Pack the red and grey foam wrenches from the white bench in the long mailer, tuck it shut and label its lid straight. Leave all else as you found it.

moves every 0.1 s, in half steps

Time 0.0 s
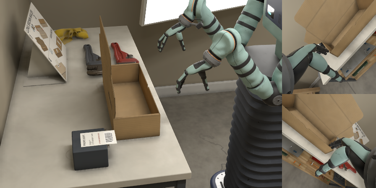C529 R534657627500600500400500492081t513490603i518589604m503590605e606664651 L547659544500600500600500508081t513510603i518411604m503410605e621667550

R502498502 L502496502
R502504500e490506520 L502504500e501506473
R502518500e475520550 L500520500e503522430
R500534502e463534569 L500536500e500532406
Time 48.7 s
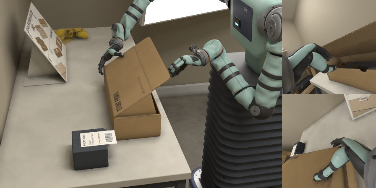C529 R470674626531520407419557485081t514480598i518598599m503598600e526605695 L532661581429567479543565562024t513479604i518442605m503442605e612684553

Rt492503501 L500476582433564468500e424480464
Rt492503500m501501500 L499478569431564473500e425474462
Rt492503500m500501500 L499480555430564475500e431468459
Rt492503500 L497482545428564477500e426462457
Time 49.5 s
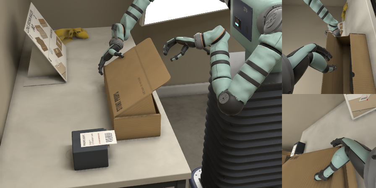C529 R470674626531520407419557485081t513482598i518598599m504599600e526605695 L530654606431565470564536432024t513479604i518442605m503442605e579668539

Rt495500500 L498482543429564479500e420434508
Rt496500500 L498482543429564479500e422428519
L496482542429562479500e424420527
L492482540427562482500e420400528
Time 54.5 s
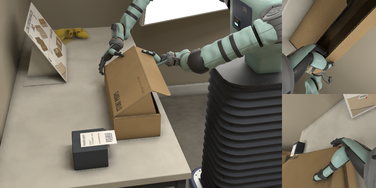C529 R470674626531519407421559486081t514480598i518598599m503598600e525604695 L503662628425435487564424511000t512468603i518455605m502455605e557646573

L516480499511500441500t500501500i498499500m500498500e491496467
Rt498500500 L518478500512500435500t500501500i499498500m500497500e489490478
Rm500500501 L521476502513500430500t500501500i500497500m500497500e494494489
L523476504512500428500t500502499i500496500m500496500e504508499
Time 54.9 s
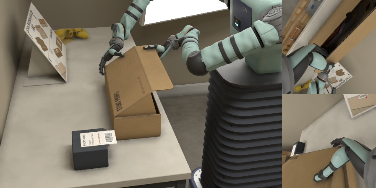C529 R470674626531519407421559486081t513480598i518598599m503598601e525604695 L506659628403482483518402503006t512471604i517453605m502451605e555645567

L533478504512500428500t500502499e509512515
L540478504513500430500i500498500e502496520
Rm500500499 L534480506513500430500m500499500e481462516
L525480503511500431500t501500501i501501500m501502500e462426501
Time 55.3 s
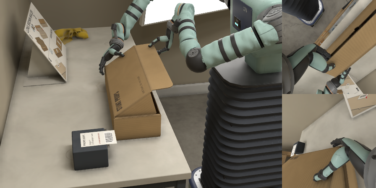C529 R471674626531519407421560486081t514480598i518598599m503598601e525604695 L513657629406530485471404495011t512473603i517450605m502449605e555644570

L516480501510498429500t501499501m501502500e455406490
Rt498501500 L510480498512498426500t501500501i501500500m501501500e461406489
L506482497512500426500t501489497i500507498m501504498e472416491
L500482498512500428500t501485495i499509497m500505498e482426502
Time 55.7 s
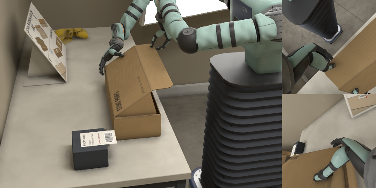C529 R471674626531519407421560486081t514480598i518598599m503599600e525604695 L516656630440579489422439488005t513470603i518453604m504452604e547624568

Rt497501500 L495484497514498434500t501491497i499505498m500503499e491448516
L495486497512498445500t501493498i499506498m500503499
Rt498500500 L498492498506500468500t501495499i500506498
Rt499500500 L500496498t500499500i500502500m500502500
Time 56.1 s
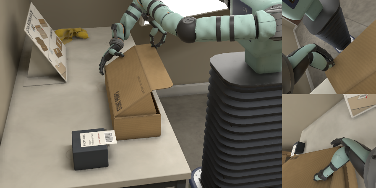C529 R471674626531519407421560486081t513481598i518598599m503599600e526604695 L516654630469595494406469484001t514467603i517454604m503453604e546616572

L502498498502500500500
Rm501500500 Lt500499500i500503500
L502498498500500500500i500503499m500502499
L500496498501500494500t500498500
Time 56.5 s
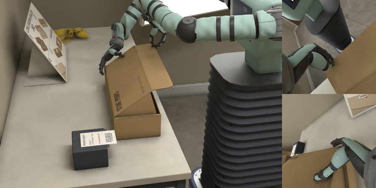C529 R471674626531519407421560486081t514481598i518598599m504599600e525604695 L516654630470595495406469484001t513467603i518454605m503453605e546616572

L497498496502500491500i500503499m500503499
L497504496500500500500t499500500i500502499m500502499
L497512496496500511500t499502501i500502500m500502500
Rm499500500 L497514496495500517500i500502500
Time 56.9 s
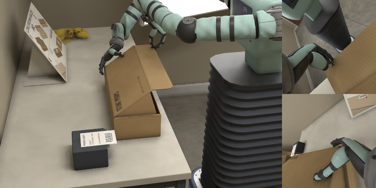C529 R471674626531519407421560486081t515481598i518598599m504599600e525604695 L515656630468595494407468484002t513467603i518452606m503452606e546616572

Rt498499500 L497516496498500519500t499503501i500502500m500502500
L495518497498500521500t499503501i500502499
Rt497499500m499500501 L495518497496498523500t500503501
Rt495499500 L497520496495500525500t500504501
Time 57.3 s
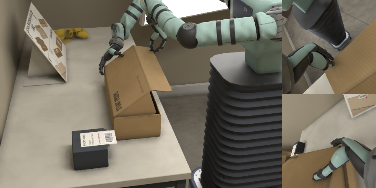C529 R470674626531519407421560486081t516481599i518598599m504599600e525604695 L514659630456589492412455485004t513467604i518451606m503451607e546620570

Rt494500499m499499501 L497520496495500527500
Rt493500499 L495524495496500531500m501503499
L491526496495500538500
Rt494499499m500498500 L489528494494500540500
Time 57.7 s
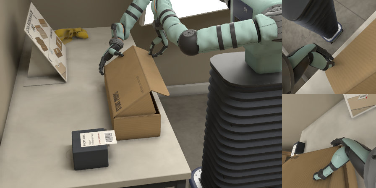C529 R470674626531519407421560486081t515481599i518598599m503600600e525604695 L513663630436576489425435487004t513468603i518451606m504451607e547626567

L484530493493500538500
Rt495498499 L478530492494500530500e512536500
L474528493496498521500
Rt496497499 L468522492501500504500i500502500
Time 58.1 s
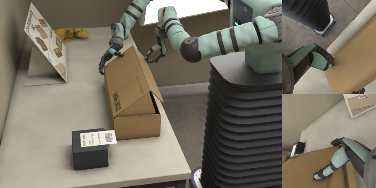C529 R470674626531519407421560486081t516481598i518598599m504598600e525604694 L508670629421559486441420490002t513467603i518453605m504452606e549632567

Rt496497498 L464514491504500487500
Rt497497498 L463508489504500479500t499504501
L467504490504500477500t499505502i500498500m500497500
Rt498498499 L480502494503500485500t499506502
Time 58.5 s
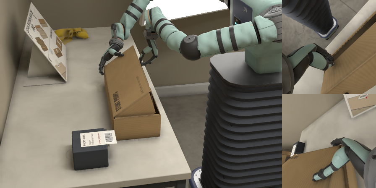C529 R470674626531519407421560486081t516479597i518598599m504598600e525604695 L501673627431571488429430488001t513466603i518452606m504452606e549632570

Rt497500501i500499501 Lt500507503m500497500
Rt497503502i500496502m500499501 L497498496t499508503
Rt497505502i500495502m500498501 Lt499509503
Rt497505502i500495502m500497501 Lt499510502
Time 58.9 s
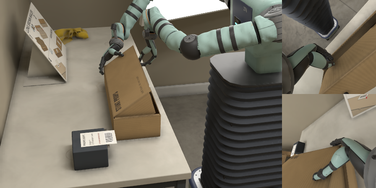C529 R470674626531519407421560486081t516481599i518594601m504598600e525604695 L501673627432572488429431488003t513467604i518451606m504450606e549631570

Rt497505502
Lt499510502
R504502497500502502500t497501501i500501500m499499501 Lt499511502
R506506499499502506500t496500500i500502499
R508512498498500511500m499500500
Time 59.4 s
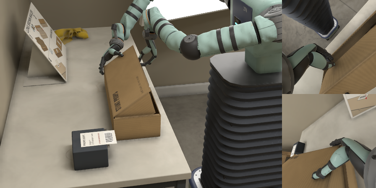C529 R470675626530519407420558486081t519481599i518593602m504597601e526605695 L501673627432572488429431488005t513468604i518451606m504450606e549631570

R510516498498500513500t494500499i500502499 Lt498511502
R510518498498500513500t491500500
R509518496499500515500 Lt498512502
R508518498498502513500 Lt499513502
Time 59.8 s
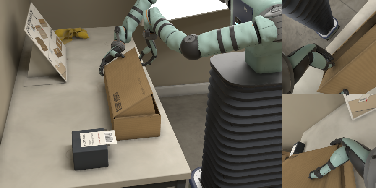C529 R471677626529521407416552485081t525479597i518595601m504598600e527609698 L501673627432572488429431488005t513468604i518451606m504450606e549631570

hold
R505512495501498504500 L501494496t499518502i500496500m500497500
R505516495509494506500 L516486499t499526501i500491500m500491500
R503522495516490509500 L530476496t499527500i500491500
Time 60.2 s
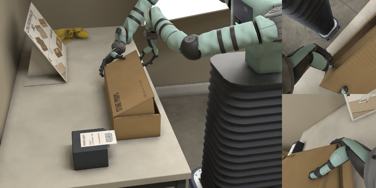C529 R472679626529525408414548485081t526478597i518595601m504598600e526609698 L503672628432572488429431488013t512473604i518447606m504447606e549632569

R503526495518488511500 L539466482499500506500t500525499
R503528493520490510500t487502501 L542462463498500511500t500521499
R503526493519490515500 L540460445498500513500t500504500
R506524497518490517500 L537456438497500515500t500489501
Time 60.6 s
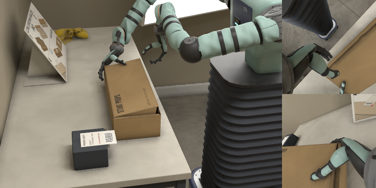C529 R471684626535541416411543485081t520479598i519596600m503597601e525608693 L512665620426567488434425489042t512496604i518442606m504442606e547629558

R507520496516492517500 L533458440497498515500t501485501
R507514496513494516500 L531464449496498513500e500480449
R506508497 L525472460496500509500t500494500
R503500495m500501500 L515480471497500507500t500497500
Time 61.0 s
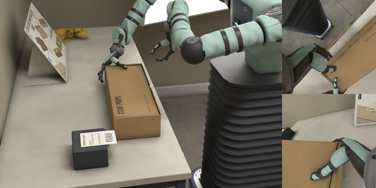C529 R471688626534551421408537484081t521479598i518595600m503597601e525608692 L518657610420559487442419491027t513482605i518441606m504442606e547624546

R497478494t493500500i500502499m500502499 L507490484
R493454497501498506500t495499499i500504497m500503498
R496434513497490515500t496499499i500505497m500503498 L502496498
R502426530494480522500
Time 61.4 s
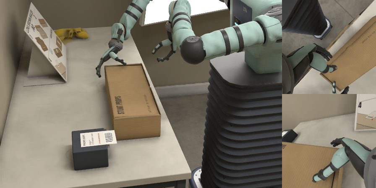C529 R470681626534553422408534482081t515478597i518598599m503599599e525602695 L518656608419557487443418491026t513480605i518441606m504442606e547623544

R508426541493474526500
R511428547491472528500m500501500
R511432545491472526500
R510440539491474524500e513486526
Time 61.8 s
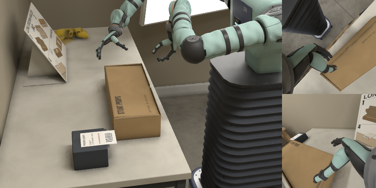C529 R472664637538556426409511461081t513478597i518601597m503601599e530596705 L518656608419557486443418491026t513480605i518441606m504442606e547623544

R508454531494478520500
R506466521496484513500
R504480509497492507500
hold
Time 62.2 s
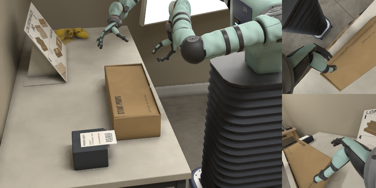C529 R473657642540558429413500450081t513478597i518601597m503601599e532594708 L518656608419557486443418491026t513480605i518441606m504442606e547623544

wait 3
R504496497
hold
R504496497
hold
hold
R502496498502498502500i500498501m500498501 L497498472500498502500
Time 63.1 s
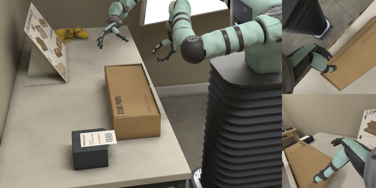C529 R473657642541557429413500450081t513478597i518601597m503601599e532594708 L518656608419557486443418491026t513480605i518441606m504442606e547623544

R497496496503496504500t500507504i500493505m500493505 L491500443499498504500
R497496494505494503500t500512507i500488507m500487507 L487502421499500506500
R497498494505492503500i500486506m500487505 L483502405499500506500e536530422
R495498497505492505500i500484503m500487502 L482502398499500506500e545534420
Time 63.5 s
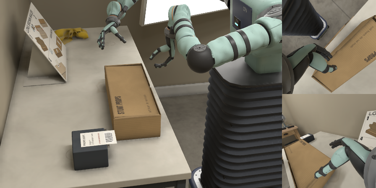C529 R471657642543560432416499446081t513487602i518590604m503590605e530594706 L515657592417554486447416491026t513480605i518441606m504442606e553627530

R495498497507492505500t500508502i500489501m500489500 L482504396499498506500e552532423
R495496497507492505500t500511501i500491500m500488500 L481504394497498507500e557530426
R493496497507490507500t500509501i500490500m500487500 L481504392498500509500e560528431
R493496497507490507500t500508500i500494500m500489500 L479502394498500509500e563526439
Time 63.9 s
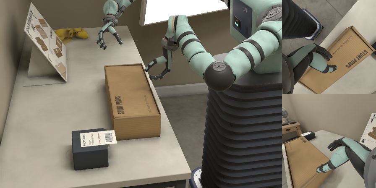C529 R469658642544565439420499441064t513499605i518575605m503575605e529595702 L510658568415550486451413491026t513480605i518441606m504442606e565633512

R493496495507490507500t500510500i500494500m500495500 L479502394497498507500e563522447
R491496496507488507500t500503500m500499500 L479504394498498509500
R493500495507488507500t500514500i500488500m500495500 L481504394498498509500
R493498495507490507500t500503500i500498500m500498500 L481502394498498509500
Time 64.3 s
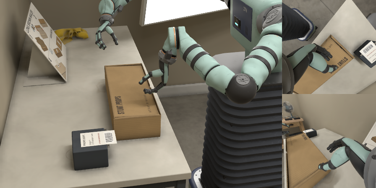C529 R467658641546571447425499434048t513507605i518567605m503569605e527596697 L505659544412545484456411492026t513480605i518441606m504441606e580636501

R493496497507490507500t500504500 L479502394498500509500
R493496497507490505500 L479504394497500507500e548510476
R496498499505492505500 L480506398497498507500
R496498499505494505500 L474520407500498508500
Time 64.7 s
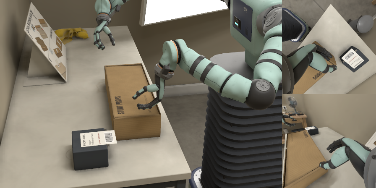C529 R465658640547575453430499429044t513511605i518567605m503567605e525597693 L500660523410541484460409493026t513480605i518441606m504441606e591637495

R496498499505494503500e497518486 L469538425499500506500
R498498498505494503500 L467556456499500504500
R498498500503496504500 L466566484
R498496502503496504500 L473556499
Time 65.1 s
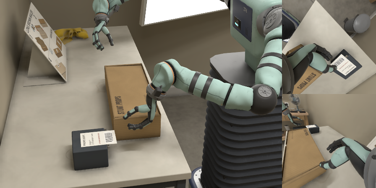C529 R464658640547578458433500426044t513511605i518568605m503567605e525599690 L493670509409538484463407493026t513480605i518441606m504441606e592643497

R500496502502496502500 L482540503
R504496499 L491520504
hold
hold
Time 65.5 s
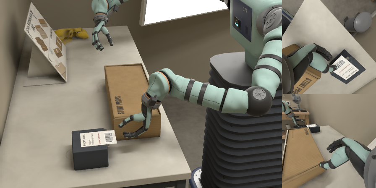C529 R464658640547579460435500424044t513511605i518568605m503567605e524600689 L489678508409537483463407493026t513480605i518441606m504441606e590645500

hold
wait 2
R503498504 L501496504
L501496504
hold
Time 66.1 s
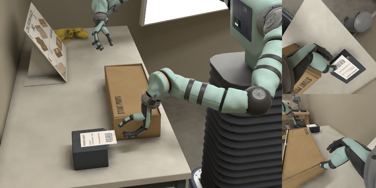C529 R463658641547579460435500424044t513511605i518568605m503567605e524600689 L489678509409537483463407493026t513480605i518441606m504441606e590645500

hold
R504496501 L488506502t500498499i500502499m500501499
L476514503t500493499i499505499m500503499
L472518501t500498500i500501500m500501500
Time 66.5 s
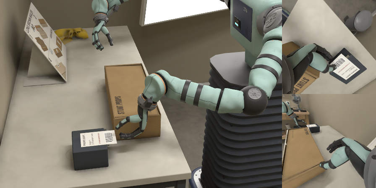C529 R463658641547579460435500424044t513511605i518568605m503567605e524600689 L485681509409538483463407493020t513477604i518444605m504443605e587646502

L471518498t500495499i500503500m500502500
L477516498t500501500i500500501
L483510497t500497500i500502500
L491504498t500502501i500499500
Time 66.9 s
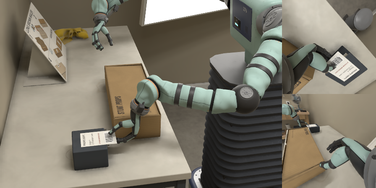C529 R463658641547579460435500424044t513511605i518568605m503567605e524600689 L480684508409538483463407493017t513475604i518445605m504444605e583647505

hold
hold
Lt500497500i500503500m500502500
Lt500495500i500505500m500504500
Lt500495500i500505500m500504500
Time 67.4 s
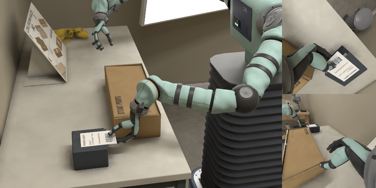C529 R463658641547579460435500424044t513511605i518568605m503567605e524600689 L480684508409537483463407493013t513473605i518448605m504447605e582647506

L502496502t500495500i500505500m500504500
Lt500495500i500505500m500504500
Lt500495500i500505500m500505500
Lt500495500i500505500m500505500
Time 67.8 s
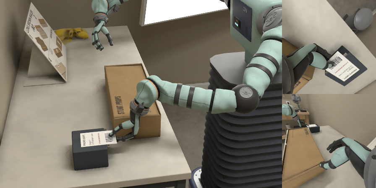C529 R463658641547579460435500424044t513511605i518568605m503567605e524600689 L480684508409537483463407493002t513468605i518454606m504452605e582647506

Lt500495500i500506500m500505500
Lm500505500
Lt500496498i500503498m500500499
Lt501490496i499505497m500500499
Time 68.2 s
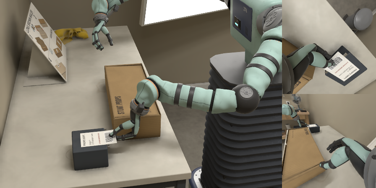C529 R464658641547579460435500424044t513511605i518568605m503567605e524600689 L480684508409537483463407493000t513466605i518456605m504455605e582647506

Lt501485494i499507496m500502498
Li499508496
Li499509497m500504498
hold
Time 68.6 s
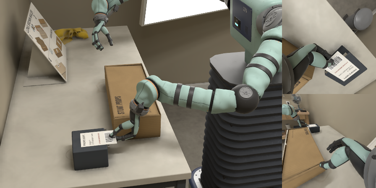C529 R463658641547579460435500424044t513511605i518568605m503567605e524600689 L480684508409537483463407493000t513465604i518456605m504455605e582647506

Rt500505500i500495500m500495500 L509492502
Rt500510500 L519486504i499509496
Ri500495500m500495500 L530476506
Rt500504500i500495500m500495500 L534462506e518498486
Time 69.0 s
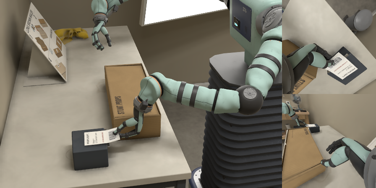C529 R463658641547579460435500424031t513519605i518562605m504562605e524600690 L484681509409537483463407493000t513465604i518457605m504455605e585646503

Rt500503499i500496500m500495500 L532446508
Rt500500499i500498500m500499500 L535434511
Rt500507498i500497499m500499499 L530434531498500498500
Rt500501500i500499500m500499500 L523444565496502499500
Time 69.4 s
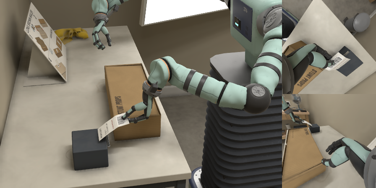C529 R464658640547579460435500424023t513523603i518558605m504559605e524600689 L491668515409537483463407494000t513465604i518457605m504455605e588643499

Rt500504500i500497500m500498500 L518454590494502499500
Rt501511497i500492498m500495499 L514458601492502500500
R507498495501496504500t500498500i500500501m500499500 L512466604494502499500e450500536
R511500482504490509500t499495501i500502501m500501501 L511476606496502499500e447506543
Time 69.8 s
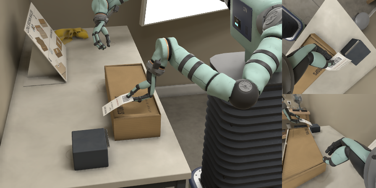C529 R464659640547579460436500424014t514528602i518554604m504556604e524600689 L493661533409537482463407499000t512465604i518457605m504455605e580641503

R512504469505484515500m500502501 L511484606e446504549
R515506460506480519500 L508492604e448506555
R519506453507476523500 L508496604e449506561
R523508449509474525500 L509500606e450506565
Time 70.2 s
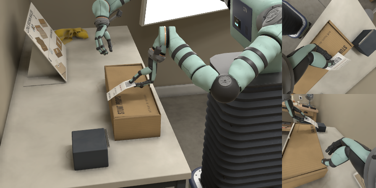C529 R467661631538588472451494413023t512521604i518557605m504558605e524598686 L495660560409537482462407500000t512465604i518457605m504455605e569643515

R522508445509472527500 L509498606e452504568
R522510445509470527500 L510498604e457502572
R523510442509472527500 L510502594e466502568
R523510442509472527500 L513510577e477506558
